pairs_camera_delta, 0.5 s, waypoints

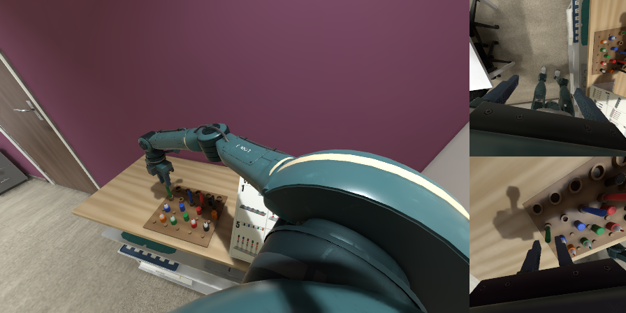R -307 113 693, -1 81 59, 85 32 -43, 29. L -372 132 128, 0 81 59, 61 -46 64, 110. Base. Head -52 36. Camera 625, 0 -81 -59

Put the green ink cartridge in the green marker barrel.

R: position x=+1 y=+17 z=+12 | L: position x=+0 y=+0 z=+0 | base forward=+0 left=+0 turn_left=+0.0
